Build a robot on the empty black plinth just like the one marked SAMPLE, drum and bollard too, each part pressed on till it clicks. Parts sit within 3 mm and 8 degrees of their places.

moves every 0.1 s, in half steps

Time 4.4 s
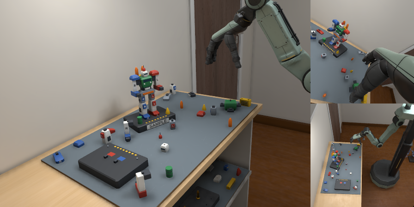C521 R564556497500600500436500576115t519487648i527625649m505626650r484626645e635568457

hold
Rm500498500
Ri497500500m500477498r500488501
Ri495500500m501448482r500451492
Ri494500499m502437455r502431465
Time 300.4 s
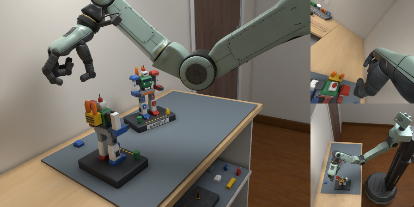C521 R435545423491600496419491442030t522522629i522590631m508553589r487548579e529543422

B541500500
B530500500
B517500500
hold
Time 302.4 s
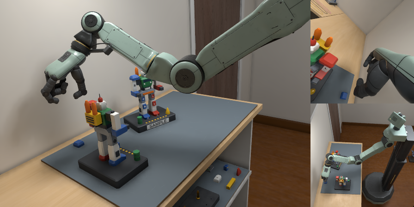C521 R423565440484598508426494433030t522522629i522590631m508553589r487548579e523548432

R489592538521484515500
R489592541521484515500
R489592541518484516500
R488592539517486517500
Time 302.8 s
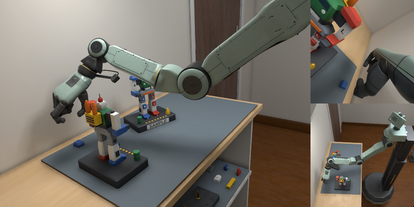C521 R420585450472594519436496424030t522522629i522590631m508553589r487548579e528554433

R489592538515488516500
R490584533514490512500
R492574528511492509500
R494556519505496507500
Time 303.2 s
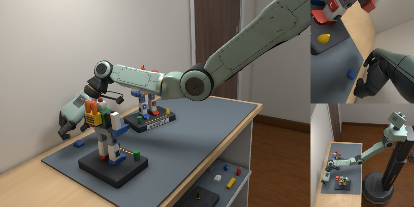C521 R417604457462589525442499418030t522522629i522590631m508553589r487548579e530556434

R497540510
R499522504502500501500
R500508503
R500502500
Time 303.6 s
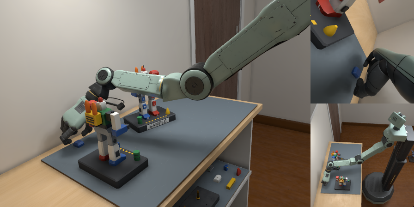C521 R416610459461588526443499418030t522522629i522590631m508553589r487548579e530555435

hold
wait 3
R498508499499504502500
R498518499499508502500
R498522499500508500500
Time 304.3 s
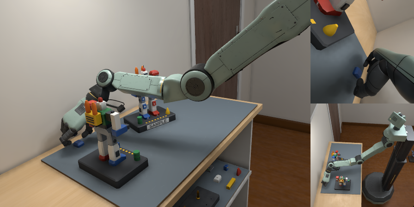C521 R416611459461588526441498419030t522522629i522590631m508553589r487548579e531556434

R500522500
R500516500
R500510500
hold
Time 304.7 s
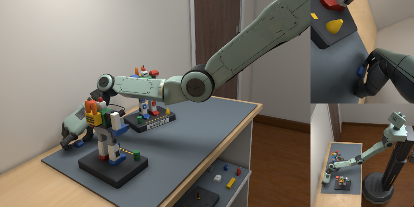C521 R416615459462588527439498421030t522522629i522590631m508553589r487548579e531556434

hold
Rt500502500i500499500
Rt500505500i500495500
hold
Rt501504500i501495500
